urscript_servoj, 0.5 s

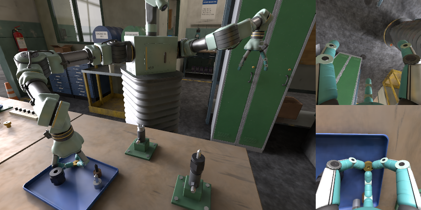R joints 81 75 -101 94 -115 92 71, 384 -492 7, -15 6 -99, -16 98 8, 19, tips 0 -18 132, 15 9 132, -15 8 132. L joints 102 -9 72 107 24 133 120, 374 451 290, 0 0 -100, 0 -100 0, 142, tips 0 82 147, 71 -41 147, -71 -41 147. Torso joints 378. Base. Camera 893 -427 450, -79 44 -43, 48 88 1
servoj([1.4161, 1.3164, -1.7658, 1.6409, -2.0139, 1.6115, 1.2340]) # right
rq_move(220) # right
set_thumb([0.000, -0.018, 0.132]) # right
set_index([0.015, 0.009, 0.132]) # right
set_middle([-0.015, 0.008, 0.132]) # right
servoj([1.7795, -0.1620, 1.2601, 1.8662, 0.4167, 2.3138, 2.0860]) # left
rq_move(0) # left
set_thumb([0.000, 0.082, 0.147]) # left
set_index([0.071, -0.041, 0.147]) # left
set_middle([-0.071, -0.041, 0.147]) # left
set_torso([0.378])
set_base([0.000, 0.000, 0.0000])

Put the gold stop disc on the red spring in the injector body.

servoj([1.4225, 1.3051, -1.7636, 1.5776, -2.0041, 1.6252, 1.1750]) # right
rq_move(248) # right
set_thumb([0.000, -0.014, 0.130]) # right
set_index([0.009, 0.005, 0.128]) # right
set_middle([-0.010, 0.006, 0.130]) # right
set_base([0.000, 0.000, -0.0002])
